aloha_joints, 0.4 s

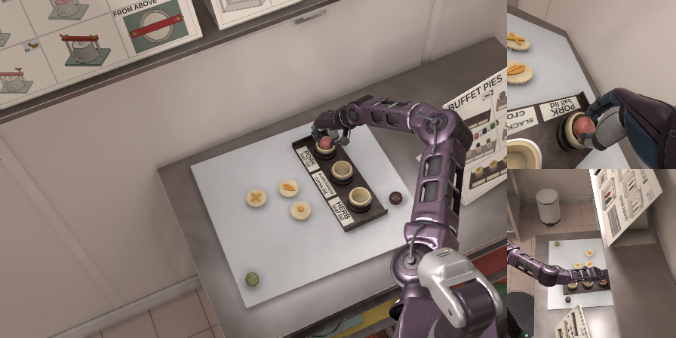R joints 62 107 -98 75 124 -23 -21, 269 -667 68, 0 0 -100, 88 -47 0, 26, tips 12 18 105, 20 57 106, 5 57 106, -8 35 52, -18 34 47. Torso joints 685. Base. Camera 239 305 1374, 14 -55 -83, -99 -12 -9
[1.083, 1.865, -1.705, 1.301, 2.162, -0.410, -0.375, 0.33, 0.012, 0.018, 0.105, 0.020, 0.057, 0.106, 0.005, 0.057, 0.106, -0.008, 0.035, 0.052, -0.018, 0.034, 0.047, 0.685, 0.000, 0.000, 0.000]

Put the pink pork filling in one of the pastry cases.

[1.072, 1.863, -1.699, 1.302, 2.151, -0.407, -0.364, 0.49, 0.012, 0.011, 0.105, 0.020, 0.066, 0.106, 0.005, 0.065, 0.106, -0.008, 0.035, 0.053, -0.018, 0.033, 0.048, 0.685, 0.000, 0.000, 0.000]
